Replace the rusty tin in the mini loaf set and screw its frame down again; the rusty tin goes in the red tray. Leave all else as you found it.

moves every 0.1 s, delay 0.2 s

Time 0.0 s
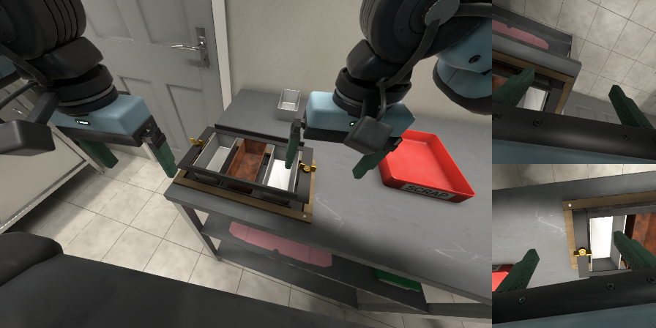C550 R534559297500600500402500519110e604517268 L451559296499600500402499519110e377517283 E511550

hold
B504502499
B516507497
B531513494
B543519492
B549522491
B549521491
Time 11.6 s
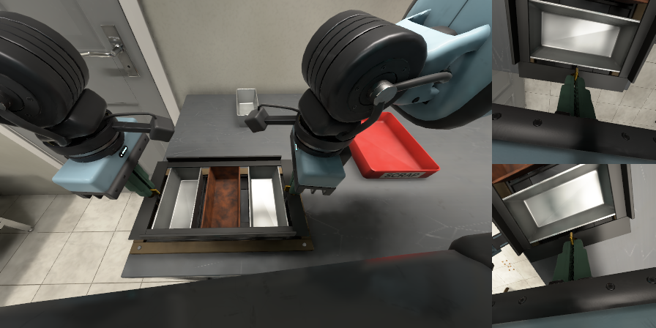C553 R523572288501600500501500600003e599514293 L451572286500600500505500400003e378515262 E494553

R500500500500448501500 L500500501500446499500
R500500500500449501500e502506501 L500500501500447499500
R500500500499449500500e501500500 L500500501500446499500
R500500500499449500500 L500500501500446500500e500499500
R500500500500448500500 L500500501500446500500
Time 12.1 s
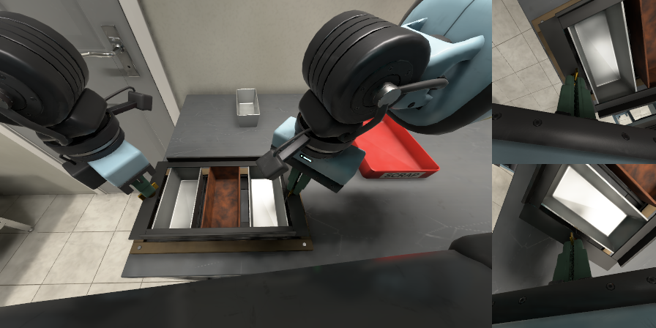C553 R523572288500600501414500550003e599520295 L451572286500600500592500460003e379509260 E494553

R500500500500448501500 L500500501500446500500
R500500500500448501500 L500500500500446500500e500498499
R500500500500449500500e499508502 L500500500500447500500e499501500
R500500500500448500500 L500500500500446500500
R500500500500448500500 L500500500500446499500
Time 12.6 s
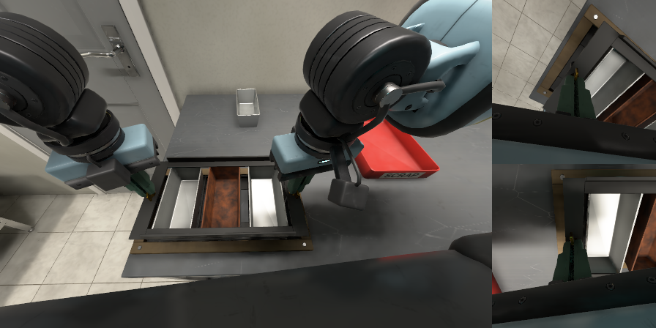C553 R523572288500600500406500467003e599525296 L451572286500600500589500547003e379509260 E494553

R500500500500449500500e497506502 L500500501500446499500
R500500500500452500500 L499500500499450499500
R500500500500470500500 L499500500499468499500
R500500500500488500500
L499500500500498500500
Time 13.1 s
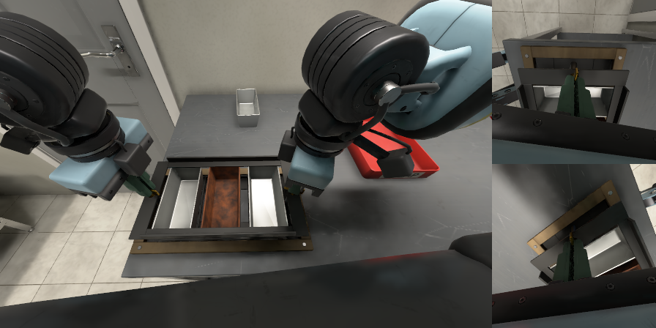C553 R523572288500600500470500404003e598529297 L451572287500600500511500599003e380506260 E494553

hold
hold
R500500500500501500540 L499500500500501500540
R500500500500501500540 L499500500500501500540
R500500500500500500538 L499500500500500500540
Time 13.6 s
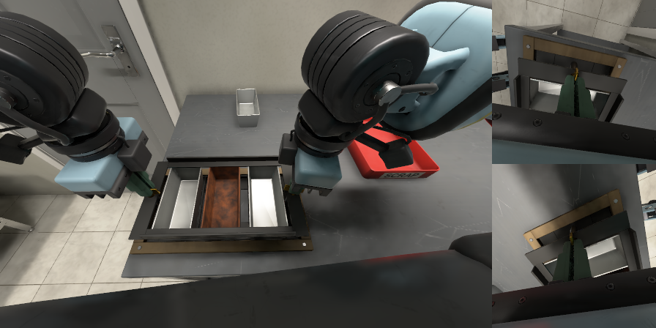C553 R523572288500600500480500402008e598529297 L451572286500600500500500600004e380506259 E494553

L500500500500500500528
hold
hold
R500500500500504500500 L500500500500504500500
R500500500500523500500 L500500500500523500500
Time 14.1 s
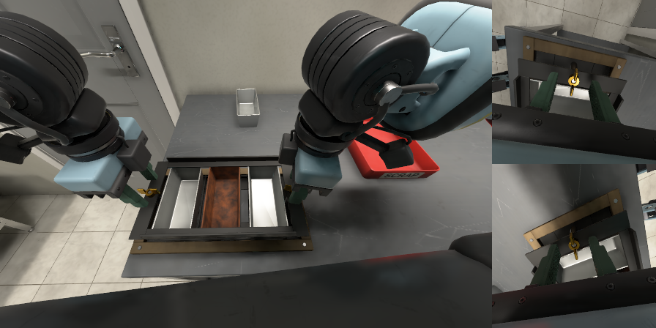C553 R523572288500600500480500402046e598529297 L451572286500600500500500600046e380506259 E494553

R500500500500544500500e502491498 L501500500500544500500e496517506
R500500500500554500500 L501500500500554500500
R500500500500556500500 L500500500500556500500
R500500500499556500500e501490497 L500500500501556500500
R500500500499557500500 L500500500501557500500
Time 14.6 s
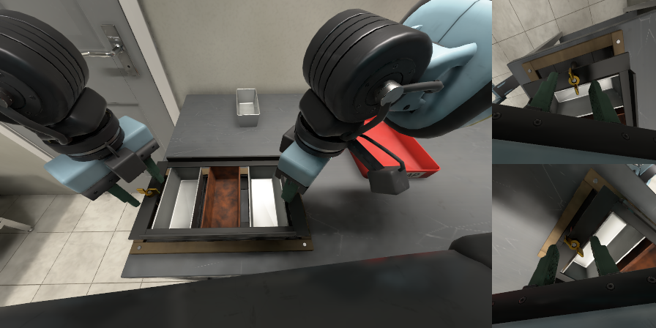C553 R523572288500600500426500433046e599527297 L451572286500600500560500580046e379511261 E494553

R500499500500557500500e501487497 L500500500500557500500e499507502
R500500500500556499500 L500500500500556500500
R500500500500556500500e502488496 L500500500501556500500
R500500500500556500500 L500500500501556500500
R500499500500556500500 L500500500500557501500e500506503
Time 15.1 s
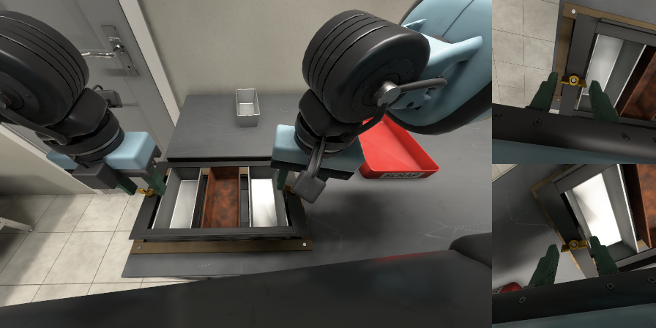C553 R523572288500600500405500531046e599521295 L451572287500600500599500488046e378517263 E494553

R500500500499556500500 L500500500500556501500
R500500500500555500500e500488496 L500500500500555500500e500504501
R500500500500555499500 L500501500500555500500e499502500
R500500500500554500500 L500500500501554500500
R500500500500555500500e500490496 L500500500501555500500
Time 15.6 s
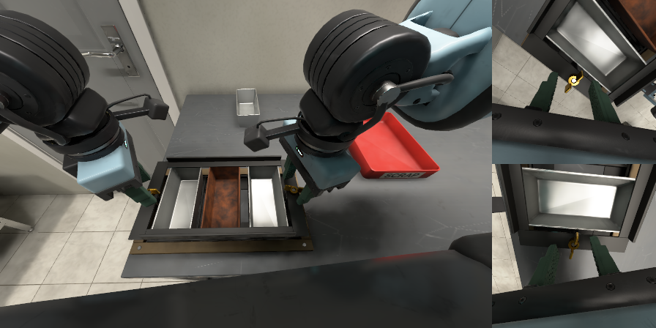C553 R523572288500600500488500599046e599514293 L451572287500600500531500405046e377520264 E494553

R500500500500556500500 L500500500500556500500
R500500500500557500500e499486494 L500500500500557500500e500506502
R500500500500557500500 L500500500500556500500
R500500500499556500500e498486494 L500500500500556501500
R500500500499556500500 L500500500500557501500
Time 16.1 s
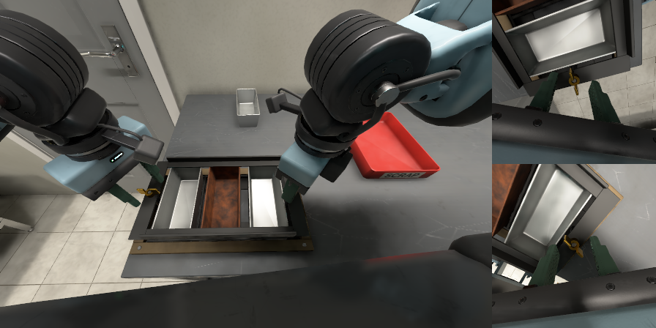C553 R523572288500600500573500569046e599509291 L451572287500600500442500418046e377524265 E494553

R500500500500556499500 L501500500500556500500e499507502
R500500499500556499500 L500500500501556500500
R500499500500556500500e497485492 L500500500501556500500
R500500500500556500500 L500500500500556500500e501506502
R500500500500553500500 L500500500500553500500
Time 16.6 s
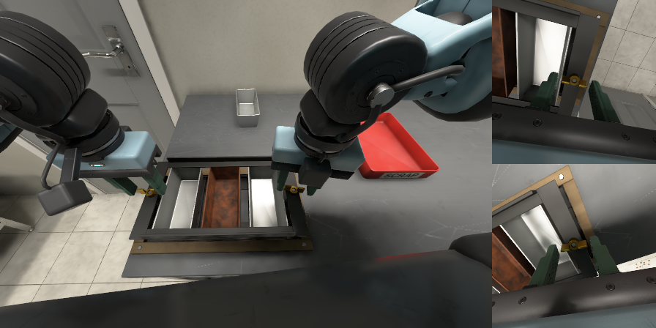C553 R523572288500600500596500472046e598502288 L451572287500600500400500509046e378528266 E494553

R500500500500535500500 L500500500500535500500
R500500500500514500500 L500501500500514500500
hold
hold
R500500500500500500460 L500500499500500500460
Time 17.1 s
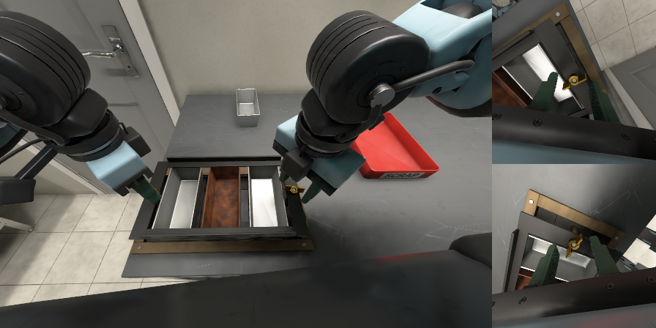C553 R523572288500600500561501421046e597496285 L451572287500600500425500566046e378531267 E494553

R500500500500500500460 L500500500500500500460
R500500500500500500460 L500500500500500500460
R500500500500500500469 L500500500500500500471
hold
hold
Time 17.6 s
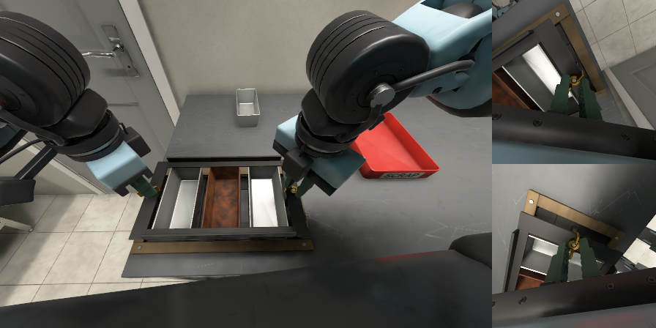C553 R523572288500600500561501421004e597496285 L451572287500600500425500566004e378531267 E494553

R500500500500497500500 L500500500500497500500
R500500500500479500500e505522511 L500500500500479500500e500494499
R500500500500457500500e507535517 L500499500500458500500
R500500501500446500500 L500499500499447500500
R500500500500444500500 L500499500499445500500
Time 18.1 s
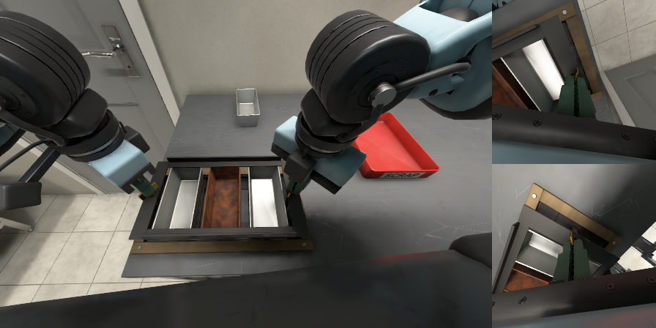C553 R523572288500600500576500435003e598500287 L451572287500600500412500548003e378530267 E494553

R500500500500444501500 L500499500499444500500e499492498
R500500500500444501500 L500499500499444500500
R500500500500444500500e500512505 L500499500499444500500
R500500500500444500500 L500499500499444499500e501490497
R500500500500444501500 L500499500500444499500
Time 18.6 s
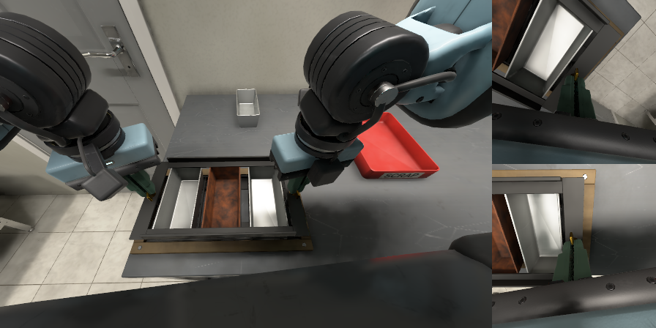C553 R523572288500600500591500543003e599512292 L451572287499600500419500442003e378526266 E494553

R499500500500443501500e501509503 L500499500500444499500
R499500500500444501500 L500499500499444499500
R499500500500444501500 L500499500500444499500e500492497
R500500500500445501500 L500499500500445499500
R499500500500446501500e501505501 L500499500500447499500e500492497
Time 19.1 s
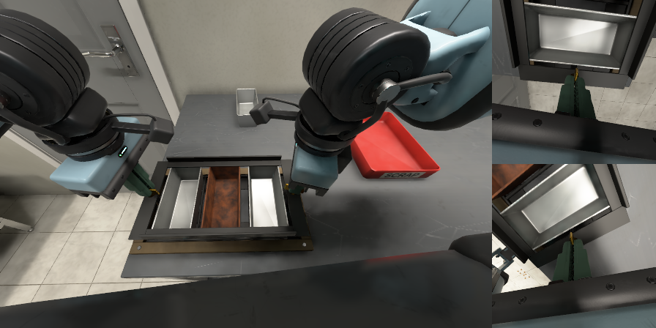C553 R523571288501600500519500598003e599516294 L451572286499600500499500400003e378522265 E494553

R499500500500445501500 L500499500500446499500
R499500500500444501500e501507502 L500499500500445499500e501490496
R499500500500444501500 L500499500500444499500
R499500499499444501500 L500499500500444500500
R499500499499444501500e500510502 L500499500500444500500e501491497
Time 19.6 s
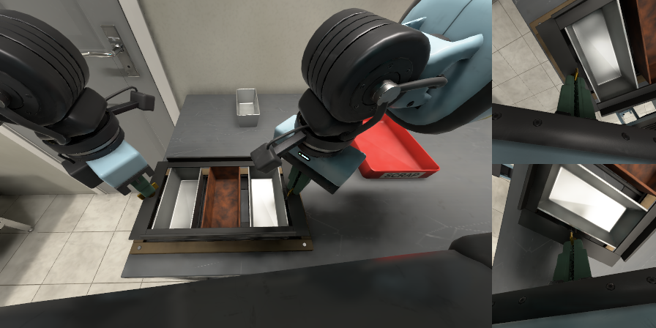C553 R523571288501600501426500567003e599521295 L451572286500600500584500446003e378518263 E494553

R500500499499444501500 L500499500500445500500
R500500499499443501500 L500499500500444500500e502490497
R500500500499444500500 L499499501500444500500
R500500500500444500500e498508502 L499499500500444500500e502489496
R500500499500443500500 L499499500500444500500
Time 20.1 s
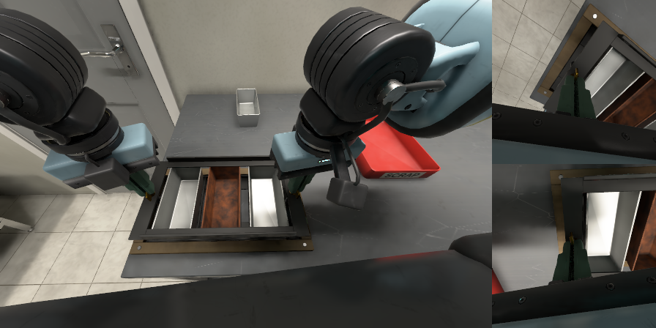C553 R523571288500600501405500470003e599526297 L451571286500600500589500545003e378513262 E494553

R500500499500444500500 L499499500500444500500
R500500500500446500500e498509502 L499499500500446499500e503489495
R500500500500462500500 L499499500500462499500
R500500500500484500500
L499499500499497500500
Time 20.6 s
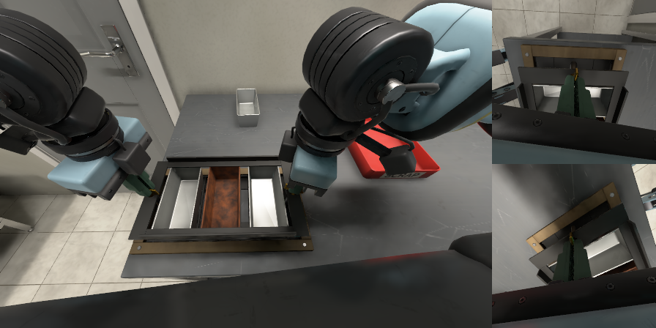C553 R523571288500600500474500403003e598532298 L451571286500600500510500599003e379507260 E494553

hold
R500500500500500500540 L499499500500500500540
R500500500500500500540 L499499500500501500540
R500500500500500500535 L500500500500501500539
hold
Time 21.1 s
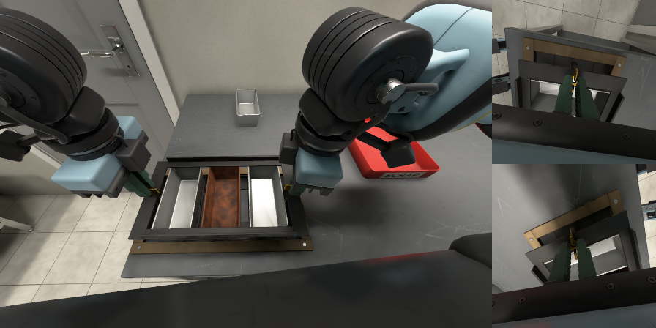C553 R523571288500600500481500402018e597532298 L451571286500600500503500600014e380506259 E494553

hold
L500500500
R500500500500502500500 L500500500500502500500
R500500500500519500500 L500500500500519500500
R500500500500541500500e503491498 L500500500500540500500
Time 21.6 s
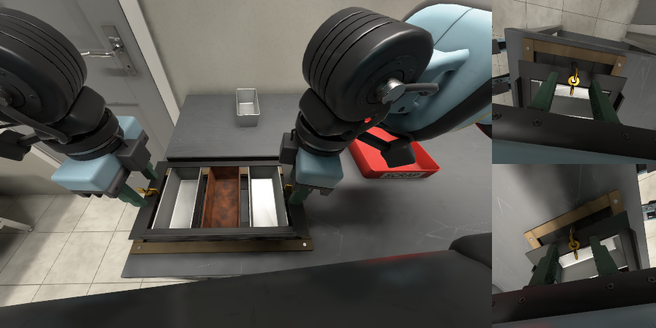C553 R523571288500600500480500402046e598532298 L451571286500600500505500600046e380506260 E494553

R500500500500553500500 L500500500500553500500
R500499500500556500500 L500500500501556500500e498510503
R499500500499556500500 L500500500501556500500
R499500500499556500500e502488497 L500500500500556500500
R500500500500556500500 L500500500500556500500
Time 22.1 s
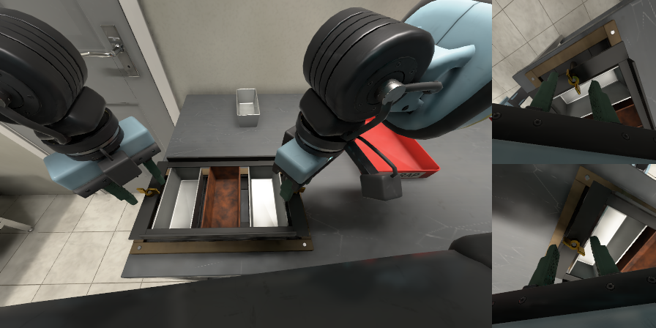C553 R523571288500600500411500455046e598528297 L451571287500600500582500558046e378512261 E494553

R500499500500556500500 L500500500500556500500e498507502
R500500500500556500500 L500500500501556501500
R500500500500556499500 L500500500501556501500
R500500500499556500500e501489497 L500500500500556500500e499508502
R500500500500556500500 L500500500500556500500
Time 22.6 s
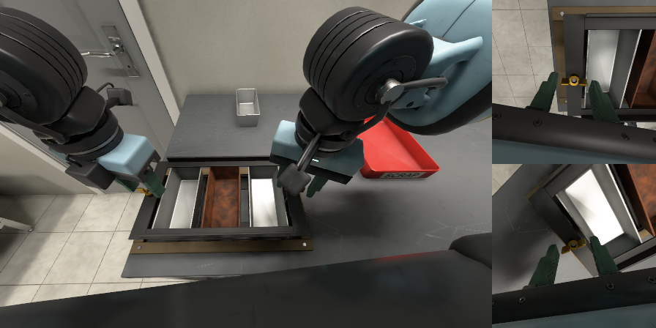C553 R523571288500600500411500546046e599523296 L451571287500600500595500468046e378516263 E494553

R501500500500556500500 L500500500500556500500
R500500499500556500500e501488496 L500501499500556500500e500507502
R500500500500556500500 L500500500500556500500
R500499500500556500500 L500500500501556500500
R500500500499556500500e500489496 L500500500501556500500e501508502
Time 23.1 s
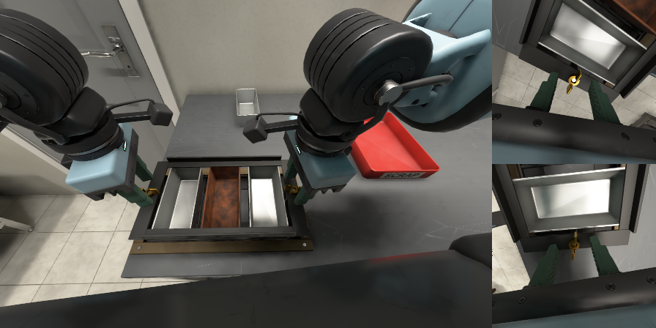C553 R523571288500600500506500600046e600516294 L451571286500600500510500400046e377521264 E494553

R500500500499556500500 L500500500500556500500
R500500500500556499500e498485495 L500500500500556500500
R500500500500556499500 L500500500500556501500
R500500500500556500500 L500500500501556501500e502505503
R500500500500556500500 L501500500500556500500
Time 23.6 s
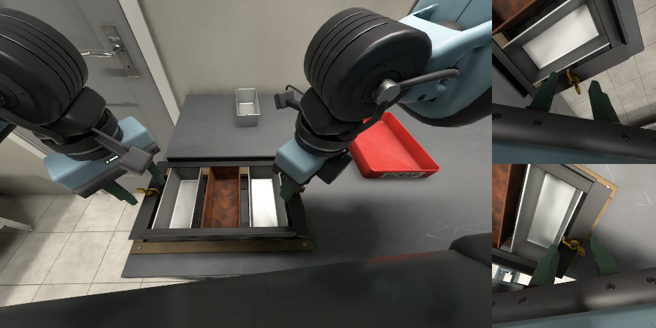C553 R523571288500600500584500554046e599511292 L451571287500600500426500433046e377525265 E494553

R500499500500557500500e498486494 L500500500500557500500
R500500500500556499500 L500501500500556500500
R500500500500555499500 L500500500501556500500e500505501
R500500500500555500500e497486493 L500500500500555500500
R500500500500537500500 L500499500500537500500
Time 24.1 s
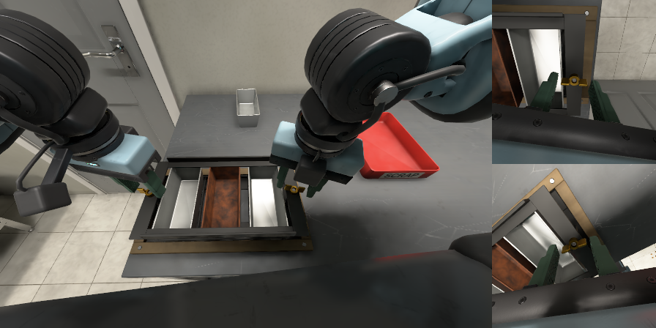C553 R523571288500600500584500446046e598503288 L451572287500600500409500541046e378530267 E494553

R500500500500515500500 L500500500500515500500
hold
hold
R500500500500500500460 L500500500500500500460
R500500500500500500460 L500500500500500500460
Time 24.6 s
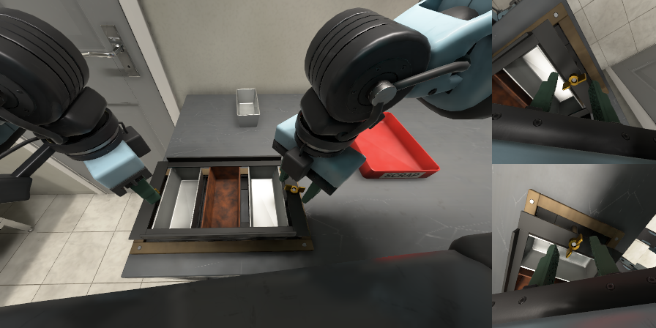C553 R523571288500600500561500421046e598500287 L451571287500600500427500569046e378530267 E494553

R500500500500500500463 L500500500500500500460
hold
hold
hold
R500500500500498500500 L500500500500498500500
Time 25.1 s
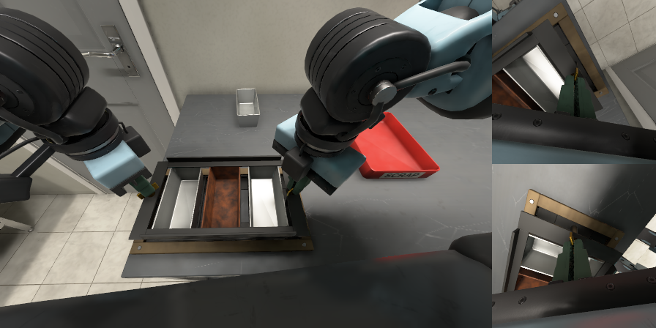C553 R523571288500600500561500421003e598500287 L451571287500600500427500569003e378530267 E494553

R500500500500481500500e503515507 L500500500500481500500
R500500500500459500500 L500500500500459500500
R500500500500447501500 L500500500500447500500e498492497
R500500500500444501500 L500500500500444500500
R500500500500444500500 L500500500499444500500
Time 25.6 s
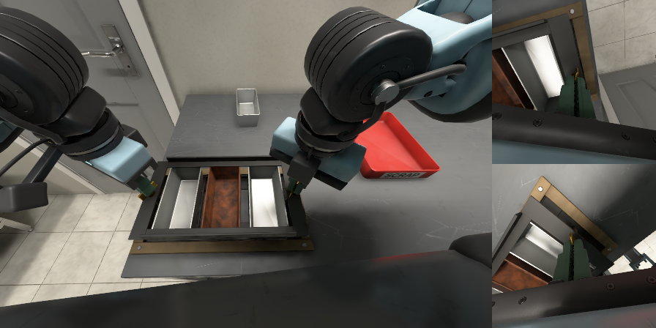C553 R523571288500600500587500451003e599505289 L451571287500600500406500535003e378530267 E494553

R500500500500444500500 L500500500499444499500e499493497
R500500500500444500500 L500500500500444499500
R500500500500444501500e501510503 L500500500499443500500
R500500500500443501500 L500500500499443500500
R500500500500443500500 L500500500500444499500e501491497
